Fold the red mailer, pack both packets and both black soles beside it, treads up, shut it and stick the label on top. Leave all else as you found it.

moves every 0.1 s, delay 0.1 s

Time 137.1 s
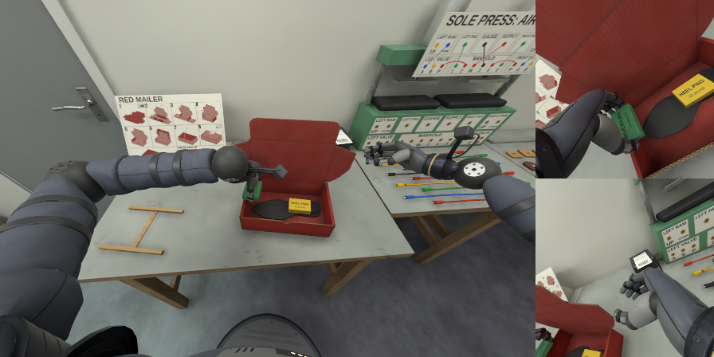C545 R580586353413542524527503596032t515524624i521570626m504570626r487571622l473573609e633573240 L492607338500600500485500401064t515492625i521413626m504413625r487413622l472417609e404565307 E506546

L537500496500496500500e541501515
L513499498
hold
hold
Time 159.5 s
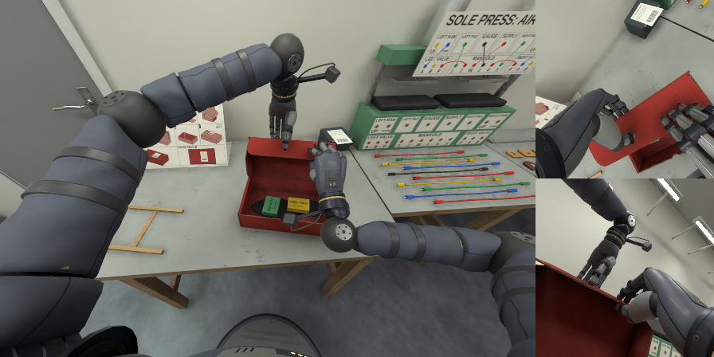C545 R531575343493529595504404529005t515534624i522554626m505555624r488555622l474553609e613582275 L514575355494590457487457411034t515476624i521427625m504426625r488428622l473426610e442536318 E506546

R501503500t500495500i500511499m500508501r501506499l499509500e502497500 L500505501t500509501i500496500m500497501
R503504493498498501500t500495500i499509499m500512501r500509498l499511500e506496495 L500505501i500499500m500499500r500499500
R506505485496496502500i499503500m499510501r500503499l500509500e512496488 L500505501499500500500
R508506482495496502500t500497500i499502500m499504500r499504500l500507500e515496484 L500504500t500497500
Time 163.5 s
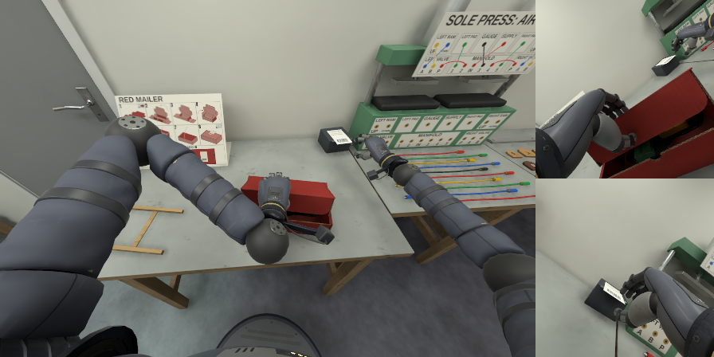C545 R591611397481564575484423562029t515525625i521569625m504569625r487569622l472571609e615588267 L509600325507584554488555417043t515482624i521424625m504424625r488423621l473422610e436547319 E506546

R498509509502504500500 L502520491513500498500i500501500e571460492
R502500500501502500500 L501515494511500498500t500501500i500499500m500498500r500498500l500498500e583446480
L498506497501499500500t500502500i500499500e544460484
R500500500 L497499498490499502500t501505500i500496500m500497500r500495500l500495500e492480498
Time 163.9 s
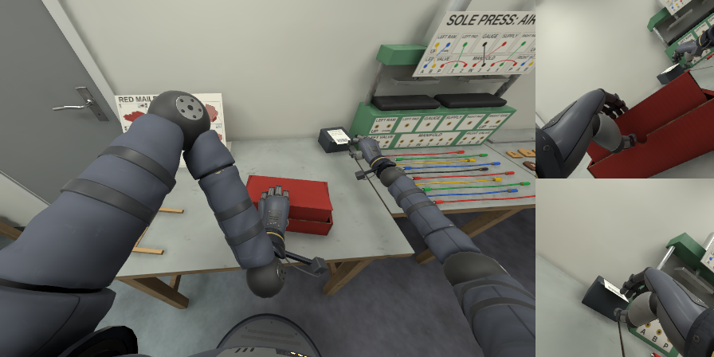C545 R591613401485561578488421560029t515525625i521569625m504569625r487569622l472571609e604597272 L509607322510573568490568428045t514482624i521422625m504421625r488423621l473420610e463535315 E506546

L497498497483499502500t502506501m500497500e466493506
L497498496482500502500t501505500i500496500m499496500r500496500l500496500e462498506
L499501494483500502500t500503500i499497500m499497500r500497500l500497500e469500504
L500506493484500502500t499503500i499497500m499497500r500496500l500497500
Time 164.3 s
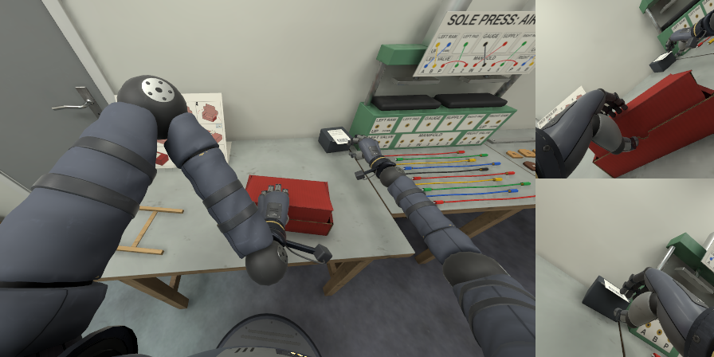C545 R591614401486561578488421560029t515525625i521569625m504569625r487569622l472571609e605597271 L509606320507587549489550414058t516489624i521415625m504415625r488418621l473415610e455530315 E506546

L500511494485500502500m500499500
L499514495485501502500e480511503
L499516497486501502500m501503500e479519504
L500515499488500501500i500502500
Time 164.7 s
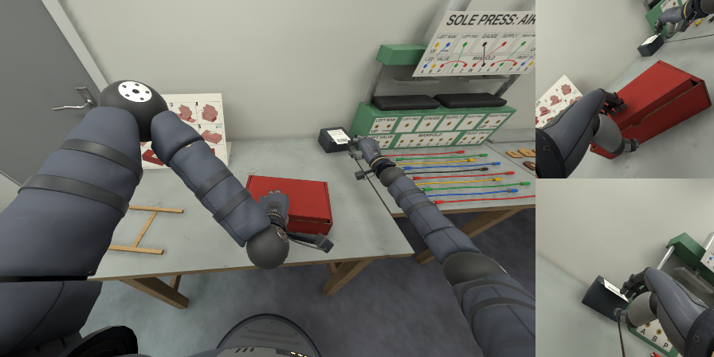C545 R591614401486561578488421560029t515525625i521569625m504569625r487569622l472571609e604597271 L508611317504596529487529405064t515491625i520413625m503411625r488414621l473413610e446532317 E506546

L500509500m500504500
L500503499498500500500m500504500
L500503499i501501500m500505501
hold
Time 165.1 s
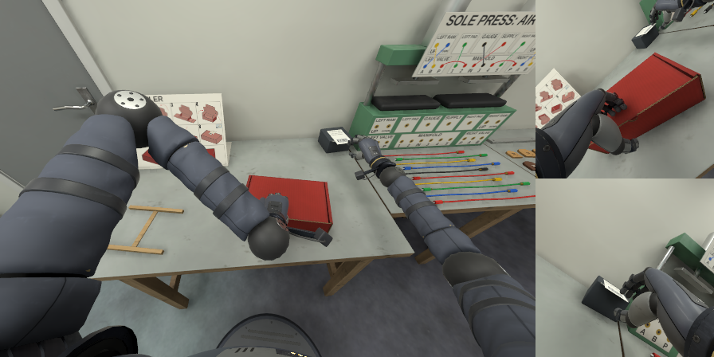C545 R591614401486561578488421560029t515525625i521569625m504569625r487569622l472571609e604597271 L508614316503598522487522403063t515491625i520414625m504411625r488414621l473413610e442536318 E506546

R499501502t500502499r500498500l500498500 Lm501507500
R497501512t500506499i500498500m500499500
R496501523500501500500t500503500i500497500m500497500r500497500l500497500 Lm501508500
R494501527t500502500i500499500m500499500e471495528
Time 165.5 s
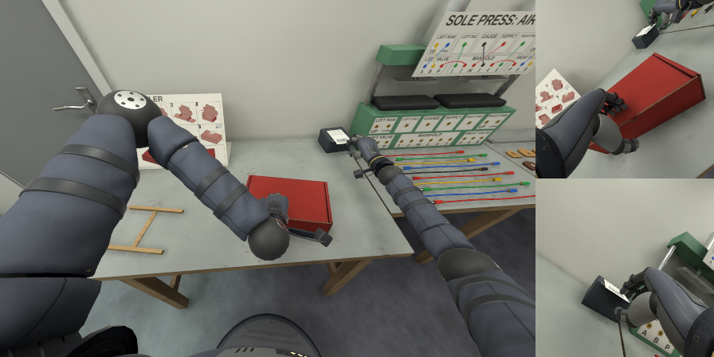C545 R590614405486561578489421560024t515528624i521568625m504568625r487567622l472569609e602597273 L508614317503598522487522403063t515491625i521415625m504412625r488414621l473413610e442536318 E506546

R494501525500501500500t500507498i500497499m500498499r500496500l500496500 Lm501509500
R496501521t500499500i500501500m500501500
R497500515t500504499i500497500m500499500
R498500508t501508498i500495499m500497500 Lm501509500
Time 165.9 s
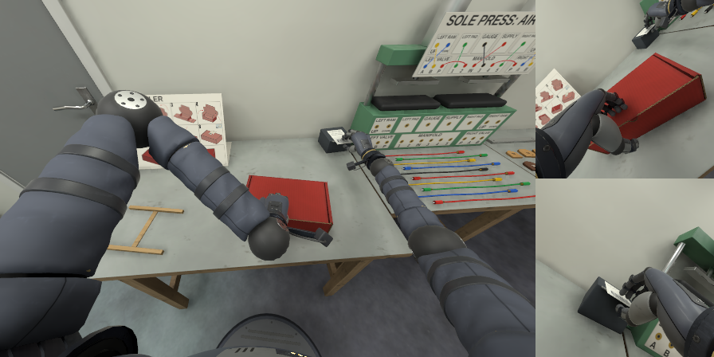C545 R588615415486561578489421560020t515531623i521566625m504567625r487563622l472565609e591594285 L508614317503598522487522403062t515491625i521415625m504413625r488414621l473413610e442536317 E506546

Rt501514496i500492498m500496499
Rt499497502i500499501m500498501 Lm500510500
Rt499494502i500503501m500501500r500497500l500497500
Rt500500501i500499500m500499500r500496500l500496500 Lm500510500
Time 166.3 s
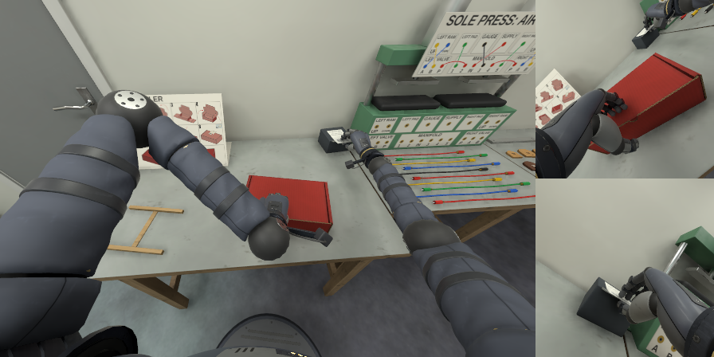C545 R588615416487561578489421560010t515537623i521561625m504564625r487563622l472565609e588592288 L508614317503597522487522403062t515491625i521415625m504413625r488414621l473413610e442536318 E506546

Rt501512496i500493498m500496499r500496500l500496500 Lm501510500
Rt500500501i500499501m500498501r500497500l500497500 Lm501511500
Rt499498502i500499501m500497501r500495500l500495500 Lm501511499
Rt499492503i500504501m500496501r500495500l500495500
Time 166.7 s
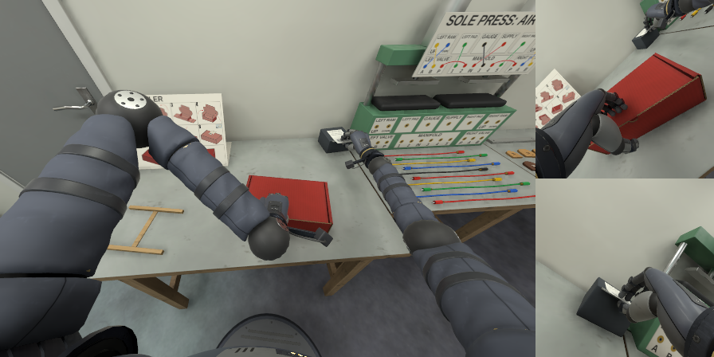C545 R588615416487561578489421560006t515539623i521560625m504561625r487558622l472560609e588592287 L508614317503597522487522403062t515491625i521415625m504414626r488414621l473413610e442536318 E506546

Rt500495501m500495500r500495500l500495500
Rt500497500m500494500r500496500l500496500
Rm500494500
Rt500507498i500497499m500499499r500501500l500502500
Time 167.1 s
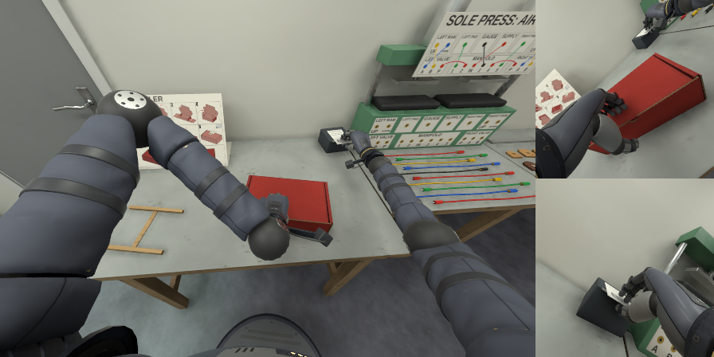C545 R588614416487561578489421560011t515534625i521563625m504556626r487553622l472554609e588592287 L508614317503597522487522403061t515491625i521415625m504416625r488414621l473413610e442536318 E506546

Rt500510498i500495499m500499498
hold
Rr501499499
Rt500504499m500496498r501497499l500499500 Lm500508500
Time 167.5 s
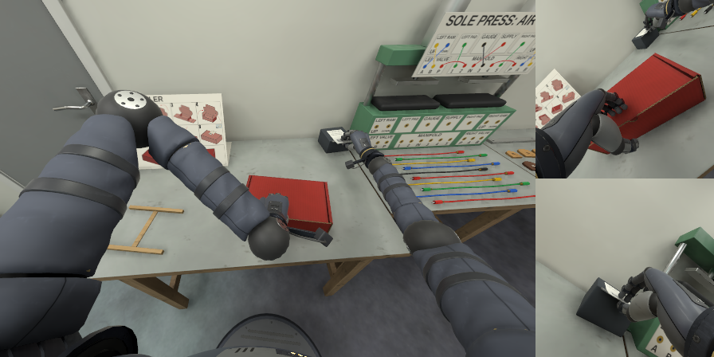C545 R588614416487561578489421560004t515540624i521558625m504558626r487555622l472556609e588592288 L508614317503597522487522403061t515491625i521415625m504416625r488414621l473413610e442536318 E506546

Ri500499499m500495498
R500501501t501505498i500498499r500497499 L499502500i500501500m500504500r500501500
R500496501t501507497m500495498 L498489501498502500500
R500490500i499498499r500496498 L496476504498506501500t500497500i500503500r500503500l500503500
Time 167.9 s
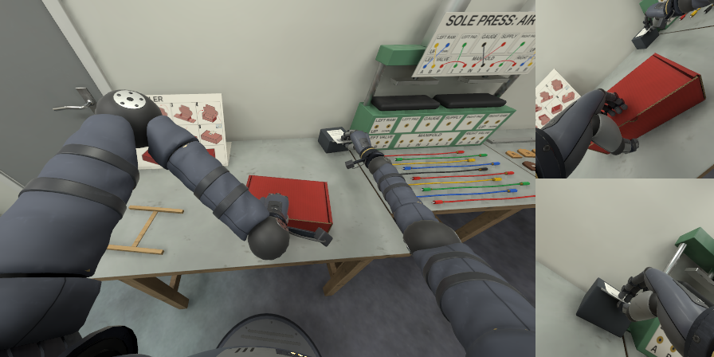C545 R588614416487561578489421560002t515540623i521557624m504557625r487554622l472555609e588592287 L508614316503598521486521403060t515491625i521416625m504417625r488415621l473413610e442536318 E506546

R501482497t501507498i499498500 L489474513497515501500t500493500i500504500m499500500
R501476494t500507498i500496499m500496499r500499500 L482482521496525502500t501485499i499508500m500502500r500505500l499505499e434478481
R501472492t500507498i500495499 L478488525496530502500t500500499i500501500m500501500e430483474
R500467490t500508497i500494498r501500500 L478492525496531502500t500493499i500506500m500505500r500505500l500504500e438488472
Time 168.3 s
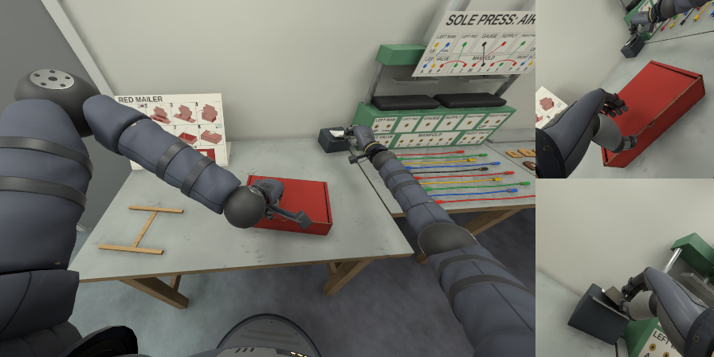C545 R588606414487561578489421560000t516544622i521557624m504554625r487552621l472555609e594591285 L503605323505599515461516410045t515481624i521422625m504420625r488419621l473418609e424527313 E506546

R501458487t500509497i500493498m501496499r501499500l500499500 L479493525495531502500t500502500i500502500m500503500e452485471
R500453485m501496498 L480493524495529502500t500494500i500503500m500501500r500505500l500504500e471478474
R495469483500501500500 L485493519497522500500t500499501i500502500m500503500r500503500e489478482
R489487483t500510496i499493497m500495498l501499500 L491495513499514500500t500492499i500505499e502479490
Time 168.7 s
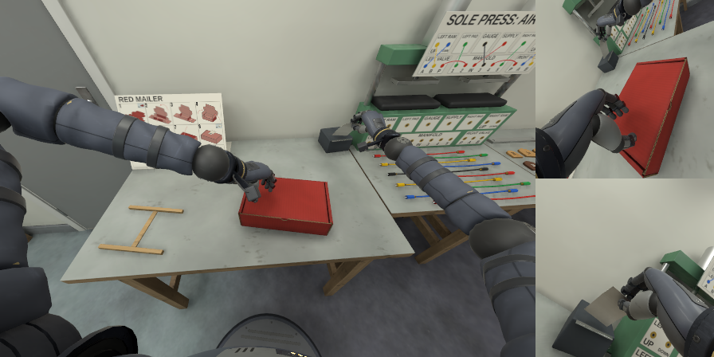C545 R588588409487561578490421560000t516544623i521556624m504554625r488551621l472554609e610578279 L495602332506600506426509434041t515480624i521424625m504423625r488424621l473422609e404520302 E506546

R486496485501501500500 L493498509499511501500t500501500i500501500l500501500
R486496485501502500500r500499500 L493499508498510501500e512478494
R485497484 L493497509499509500500e508486496
R485495484501502500500 L493497510500509500500t500499500i500502500m500502500r500502500l500503500e497502499
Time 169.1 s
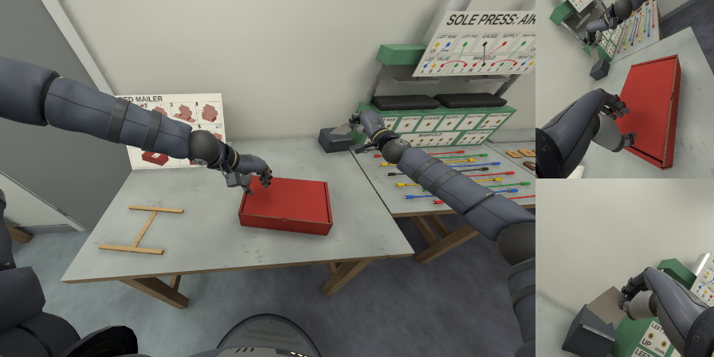C545 R582586402489560579491420560000t516544623i521556624m504554625r488550621l473554609e616574275 L492601336507600502416507447038t515479624i521426625m504426625r488425621l473424609e406510298 E506546

R479498479501502500500 L492497512499513501500t500496500m500501500r500503500e475534504
R471502472501503500500 L489497514497518502500t500499500i500501500m500501500r500501500l500502500e464558507
R466504468501504500500 L485496517496521502500t500495500i500503500m500502500r500504500l500503500e472559507
R460503462502504500500 L482495520497524502500t500500501i500501500m500501500r500501500l500502500
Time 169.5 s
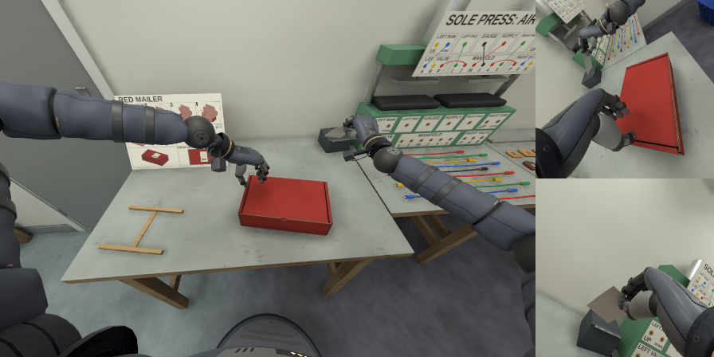C545 R572586391492559580494419559000t515544623i521556624m504554625r488550621l473554609e619574271 L488599342505600498406504465034t515477624i521428625m504428625r488427621l473426609e398522299 E506546

R455504455503505500500e499511496 L482494522497527502500t500494499i500503500m500501500r500503500l500502500
R452504451503506500500e494513501 L488495515497520501500t501482495i500510498m500505499
R450504451503506500500e487518506 L496498506499509500500t500498500i500501500m500501500
R449503451503505500500e481523510 L499500500500502500500t500505501i500499500m500501500
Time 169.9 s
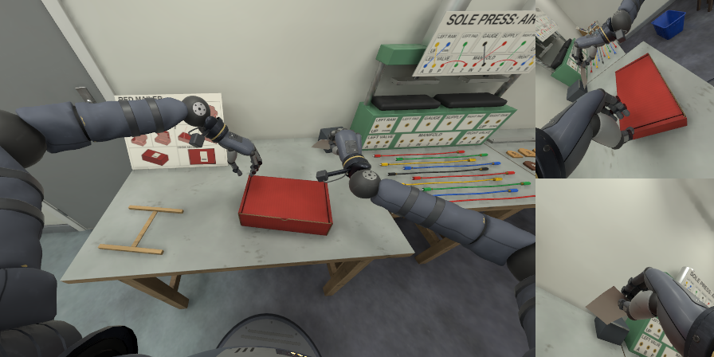C545 R553587372499556583498417556000t515544623i521556624m504554625r488550621l473554609e619578269 L482597349502600493400502495017t516466622i521435624m504431625r488430621l473429609e397536303 E506546

R449503450503505500500t500509497i500492497r500499500e474527513 Li500496501
R449504451502506500500e466530517 L500500500
R449504452502506500500e457532518
R449504451503506500500e450533518
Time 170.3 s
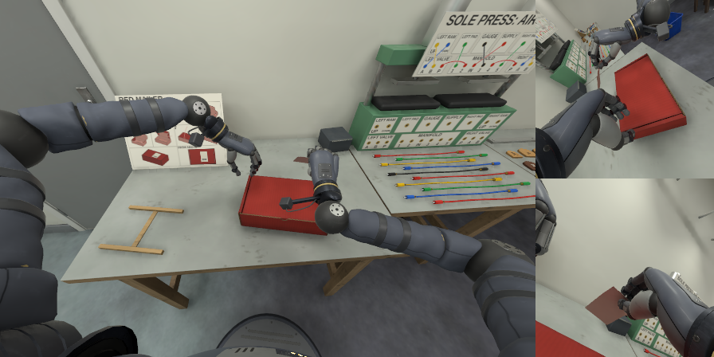C545 R532589352505553585503415553000t515544623i521555624m504554625r488549621l473554609e609589274 L482597349502600493400502496028t515474624i521431625m504431625r488431621l473429609e398537304 E506546

R450504452503506500500e444532515
R465502467502504500500
R485500487
hold
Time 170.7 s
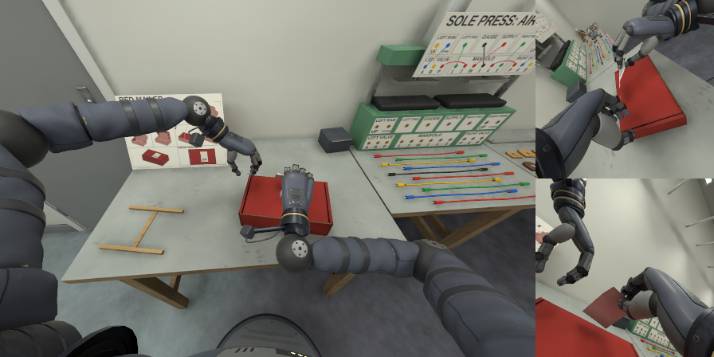C545 R515590335511550586507413550000t515544623i521555624m504554625r488549621l473553609e590601280 L482597349502600493400502496028t515474624i521431625m504431625r488431621l473429609e398537304 E506546

hold
R500512501 L509502499
R499522500499500499500 L517504499
R499523496493500500500 L522505500
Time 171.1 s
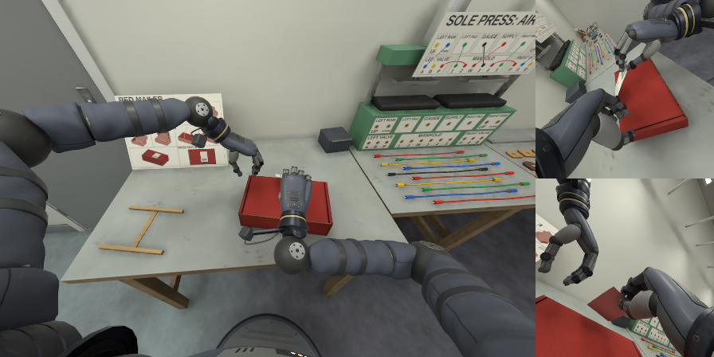C545 R515594336511550586507414550000t515544623i521555624m504554625r488549621l473553609e588602279 L484598349502600493400502496028t515474624i521431625m504431625r488431621l473429609e399537304 E506546

R500517492487500502500e497505498 L523504500
R499513491483500502500t499510496i499491496l500499500e495503500 L522504499
R499510493482500502500e494503500 L521505499
R499509495481500502500e493502501 L521505500
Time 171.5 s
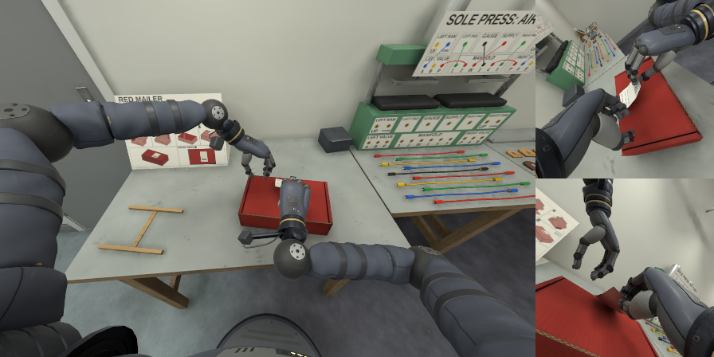C545 R515601332510566574508425566000t515544623i521555624m504554625r488549621l473553609e587605277 L494600348502600493400501496028t515474624i521431625m504431625r488431621l473429609e405537308 E506546

R499508497481500503500e492501503 L521505500
R500506499481500503500 L521505500
R500505501480500502500 L521505499
R500504502480500502500 L522504499
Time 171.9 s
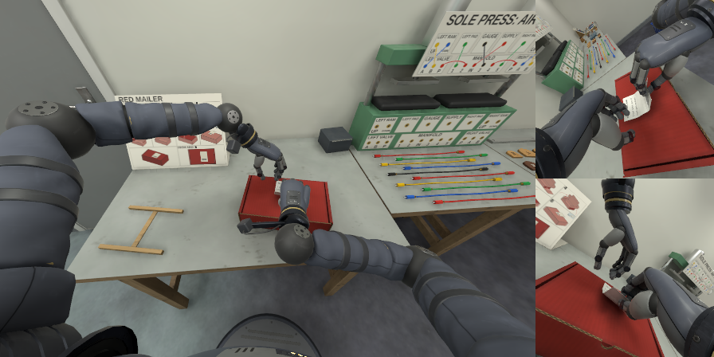C545 R514605331507585553511447584000t515544623i521555624m504554625r488549621l473553609e585606278 L503602348502600493400501496028t515474624i521431625m504431625r488431621l473429609e412537311 E506546

R500503502482500502500 L522505499e519499507
R500502501489500501500 L521512497
L520519495
L515521495
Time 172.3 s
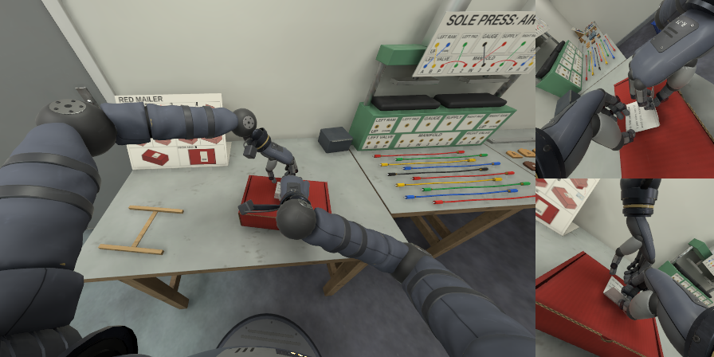C545 R514607330505594534512466593000t515544623i521555624m504554625r488549621l473553609e581606280 L512606347502600493400501496028t515474624i521431625m504431625r488431621l473429609e420538314 E506546

L509517497
L504510498
hold
L500505499m500499501
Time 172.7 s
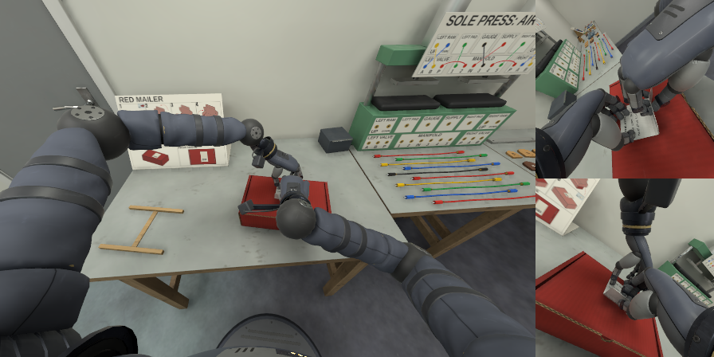C545 R514607331505594534512466593000t515544623i521555624m504554625r488549621l473553609e581606281 L516611347502600493400502496029t515475624i521431625m504432624r488431621l473429609e424541316 E506546

hold
Lt500499501
Lm500499502
R500500500t499505498i500495498m500498499 Lt500497500i500502500m500499501
R500500499t501500500i500500501m500499500 Lt501492498i500504499m500501500
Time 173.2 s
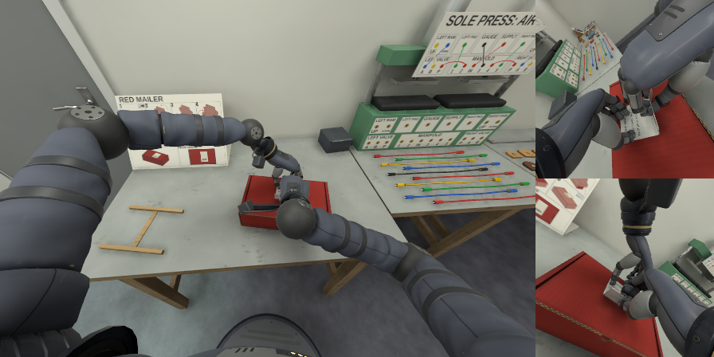C545 R514607331505594534512466593000t515544623i521555624m504554625r488549621l473553609e581606281 L516611347502600494400502496028t515475625i521431625m504432625r488431621l473429609e424541316 E506546

R500500499t500498500i500502500m500501500r500502500l500502500 Lt500494499i500503500
R499500498t500497500i500503500m500503500r500503500l500503500 Lt500496499i500501500
R499500498t499500500i500501500m500501500r500501500l500501500 Lt500501500i500499500m500499501
R499500498t500499500i500502500m500502500r500502500l500502500 Lt500502500i500498500
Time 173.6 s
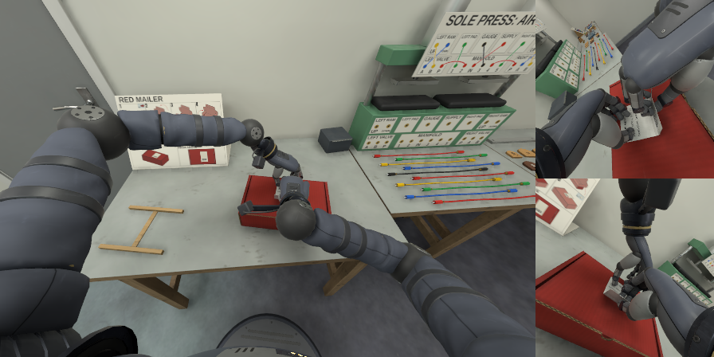C545 R514607330505594534512466593000t515542623i521557624m504555625r488551621l473554609e580606280 L516611346502600494400502496022t515471624i521434625m504433624r488431621l473429609e423541316 E506546

R499500498t500491501i500507501m500509500r500508500l499510500
R499500498t500487501r500513500l500512500 Lt500502501
R499500497t500486501i500506501m500507500r500508500l499510500 Lt500503501
R499500496499500501500t500487500i500503500m500504500r499509501l500506500
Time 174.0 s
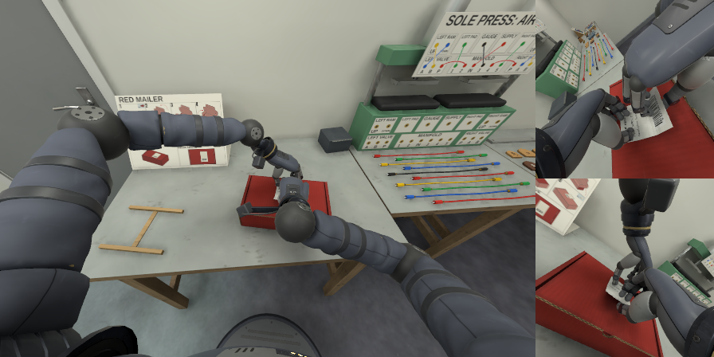C545 R514607329505594534512466593014t515534624i521563625m504563625r488559621l472563609e580606280 L516611346502600494400502496023t515471623i521433625m504433624r488431621l473429609e423542316 E506546

R499499495498500501500t500493500i500505500m500505500r499508500l500506500
R499500496498500500500t500498500 Li500499500
R499501496497500500500t500499500i500505500m500505500r500505500l500505500
R499502495496500500500t500499500
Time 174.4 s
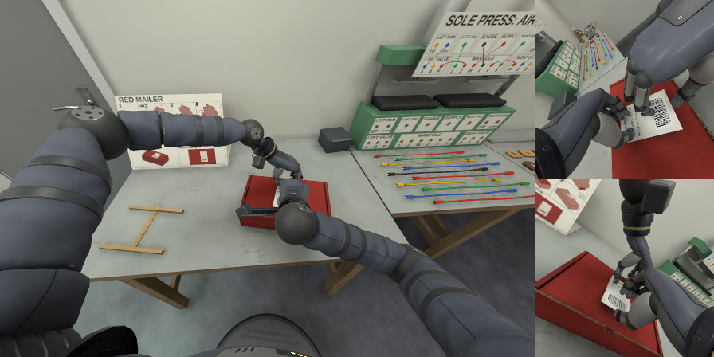C545 R513606327504595532513467594030t515523624i521568625m504569625r487569621l472571609e579607280 L516611346502600494400502496023t515471624i521432625m504433624r488431621l473429609e423542316 E506546

R500503493495500500500t500496500i500504500m500504500r500504500l500504500 Lm500498501
R499505492494500501500i500503500l500503500
R498507492492500501500t500495500i500505500m500504500r500505500l500504500e505488509
R499509492491500501500l500503500e513474518
